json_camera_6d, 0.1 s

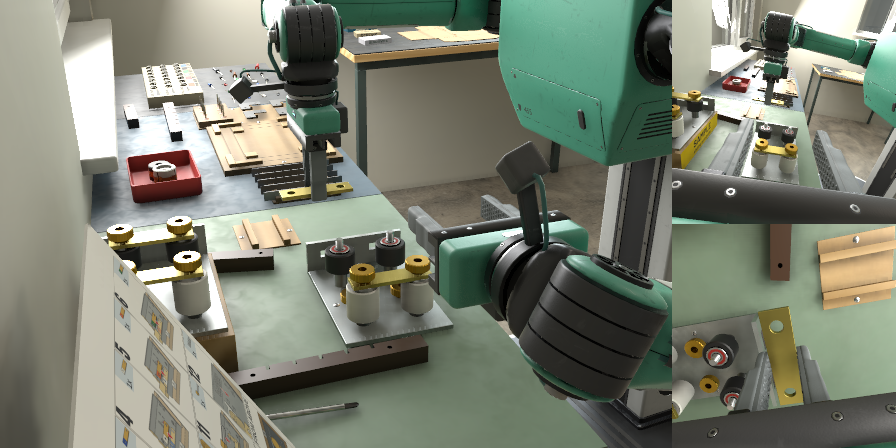R -28 -51 1039, 3 91 42, -27 -40 88, 25. L 105 -7 662, -27 -35 90, 96 -15 23, 58. Base. Camera 504, -3 -91 -42
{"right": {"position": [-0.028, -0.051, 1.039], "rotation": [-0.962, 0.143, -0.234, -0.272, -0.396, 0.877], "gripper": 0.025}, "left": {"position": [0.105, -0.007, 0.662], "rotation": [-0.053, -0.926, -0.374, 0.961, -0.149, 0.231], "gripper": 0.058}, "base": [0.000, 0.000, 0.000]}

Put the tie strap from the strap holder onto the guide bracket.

{"right": {"position": [0.013, -0.033, 0.999], "rotation": [-0.962, 0.142, -0.234, -0.272, -0.388, 0.881], "gripper": 0.017}, "left": {"position": [0.105, -0.008, 0.662], "rotation": [-0.053, -0.926, -0.374, 0.961, -0.149, 0.232], "gripper": 0.058}, "base": [0.000, 0.000, 0.000]}
